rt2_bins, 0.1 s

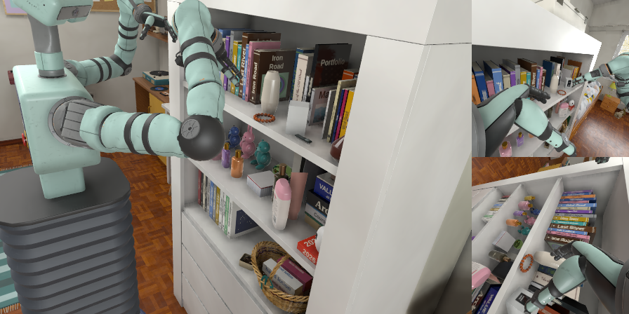R 400 -280 438, 53 -42 -74, 55 83 -8, 81, tips 13 -10 103, 18 89 104, 3 90 105. L 323 76 498, -33 -73 -60, -90 44 -4, 81, tips 13 10 103, 18 -89 104, 3 -89 105. Camera -98 -1034 658, 50 74 -44, 84 -54 6

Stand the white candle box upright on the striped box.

0 144 119 122 123 115 119 0 128 128 128 128 128 128 128 128 128 128 128 128 128 128 128 0 128 128 128 128 128 128 128 128 128
